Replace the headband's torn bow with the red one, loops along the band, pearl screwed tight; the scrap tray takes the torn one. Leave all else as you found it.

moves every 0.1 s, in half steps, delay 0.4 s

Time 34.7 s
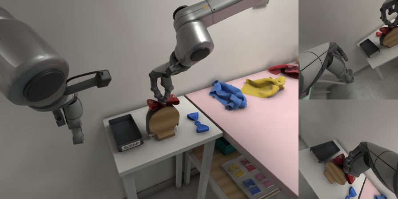C534 R503588379500600501432499573007t516537633i525554633m507566635r489547560e600501363 L453571325500600500540500408019t516474623i517424623m507453580r489457572e396542246

Rt499492500i501512502m500503500r500499505
Rt499495500i500508501r500499506
R499498494500508500500t500499501i500504501m500499500r500499505
R499490494500522500500r500498505
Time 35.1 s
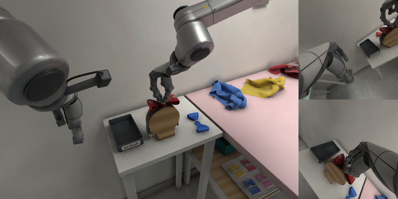C534 R503588379500600501432499573019t516533634i526564634m507571635r489546563e600501363 L453571325500600500540500408019t516474623i517424623m507453580r489457572e396542246

R499488494500550500500e459482490
R497494493500584500500t500501500r500499502e422472483
R497500493500608500500
R497502495500616498500
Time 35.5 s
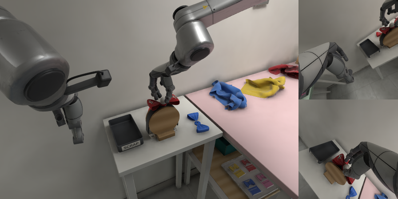C534 R504587379499600500441499581024t515530634i526570636m507571635r489544570e598500362 L453571325500600500540500408019t516474623i517424623m507453580r489457572e396542246

R499502498500616498500e390508486
R499502498500616498500
R499500496500616498500
R499502496500616498500
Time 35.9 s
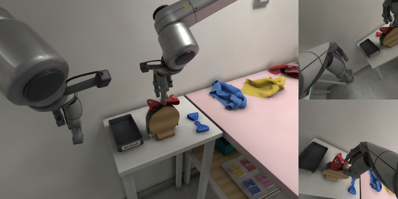C534 R504586379499600500512500599023t515531634i526570636m507570635r489543571e580494358 L453571325500600500540500408019t516474623i517424623m507453580r489457572e396542246

R499502498500616498500e434552509
R499504496498616500500
R499502496498616500500
R499504496498616500500
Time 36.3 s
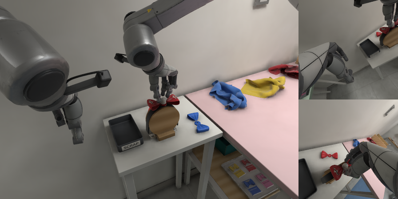C534 R504586379499600501575500566023t515531634i526570636m507570635r489543571e561498355 L453571325500600500540500408019t516474623i517424623m507453580r489457572e396542246

R499504498500616500500e495562532
R500504498500616502500
R501502496500616502500
R501502496498616501500e545540537
